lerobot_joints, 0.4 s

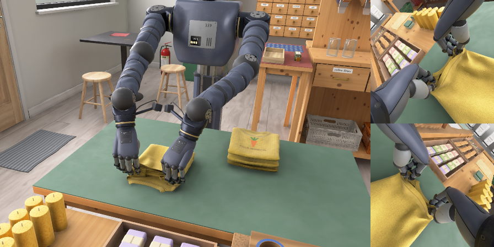R joints 71 -7 -45 11 50 -54 -10, 723 -48 38, -21 0 -98, 90 39 -20, 0, tips 17 48 121, 23 58 126, 3 54 125, -13 49 122, -28 52 109. L joints 70 4 -72 26 72 -54 -2, 720 80 38, -21 0 -98, -90 38 20, 0, tips 13 -51 120, 22 -57 126, 3 -57 126, -13 -49 122, -28 -51 110. Torso joints 696. Base. Camera 1461 321 583, -87 -25 -43, -29 96 3
{"right_j1.pos": 70.6, "right_j2.pos": -7.1, "right_j3.pos": -45.4, "right_j4.pos": 11.3, "right_j5.pos": 49.8, "right_j6.pos": -54.4, "right_j7.pos": -9.5, "right_grip.pos": 0, "right_thumb_x.pos": 16.8, "right_thumb_y.pos": 48.0, "right_thumb_z.pos": 121.1, "right_index_x.pos": 23.0, "right_index_y.pos": 57.9, "right_index_z.pos": 126.1, "right_middle_x.pos": 3.4, "right_middle_y.pos": 54.0, "right_middle_z.pos": 124.9, "right_ring_x.pos": -12.7, "right_ring_y.pos": 49.3, "right_ring_z.pos": 122.0, "right_little_x.pos": -27.6, "right_little_y.pos": 51.6, "right_little_z.pos": 109.3, "left_j1.pos": 70.5, "left_j2.pos": 3.8, "left_j3.pos": -72.0, "left_j4.pos": 26.2, "left_j5.pos": 72.4, "left_j6.pos": -54.1, "left_j7.pos": -1.8, "left_grip.pos": 0, "left_thumb_x.pos": 13.1, "left_thumb_y.pos": -50.9, "left_thumb_z.pos": 120.3, "left_index_x.pos": 22.4, "left_index_y.pos": -57.0, "left_index_z.pos": 126.2, "left_middle_x.pos": 2.9, "left_middle_y.pos": -57.3, "left_middle_z.pos": 126.1, "left_ring_x.pos": -12.6, "left_ring_y.pos": -49.4, "left_ring_z.pos": 121.9, "left_little_x.pos": -27.9, "left_little_y.pos": -50.9, "left_little_z.pos": 109.6, "t1.pos": 695.8, "forward.pos": 0.0, "left.pos": 0.0, "turn_left.pos": 0.0}

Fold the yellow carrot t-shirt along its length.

{"right_j1.pos": 63.0, "right_j2.pos": 0.3, "right_j3.pos": -46.4, "right_j4.pos": 31.1, "right_j5.pos": 46.0, "right_j6.pos": -55.4, "right_j7.pos": -1.6, "right_grip.pos": 14, "right_thumb_x.pos": 14.3, "right_thumb_y.pos": 30.1, "right_thumb_z.pos": 124.2, "right_index_x.pos": 20.4, "right_index_y.pos": 60.2, "right_index_z.pos": 124.9, "right_middle_x.pos": 3.8, "right_middle_y.pos": 61.1, "right_middle_z.pos": 124.9, "right_ring_x.pos": -12.7, "right_ring_y.pos": 60.7, "right_ring_z.pos": 121.9, "right_little_x.pos": -27.6, "right_little_y.pos": 61.2, "right_little_z.pos": 109.2, "left_j1.pos": 67.9, "left_j2.pos": 10.2, "left_j3.pos": -72.9, "left_j4.pos": 38.5, "left_j5.pos": 69.0, "left_j6.pos": -49.2, "left_j7.pos": 4.8, "left_grip.pos": 13, "left_thumb_x.pos": 15.4, "left_thumb_y.pos": -30.3, "left_thumb_z.pos": 124.6, "left_index_x.pos": 21.3, "left_index_y.pos": -60.9, "left_index_z.pos": 125.4, "left_middle_x.pos": 3.8, "left_middle_y.pos": -60.6, "left_middle_z.pos": 124.7, "left_ring_x.pos": -12.6, "left_ring_y.pos": -61.2, "left_ring_z.pos": 121.8, "left_little_x.pos": -27.9, "left_little_y.pos": -62.3, "left_little_z.pos": 109.5, "t1.pos": 696.2, "forward.pos": 0.0, "left.pos": 0.0, "turn_left.pos": 0.0}
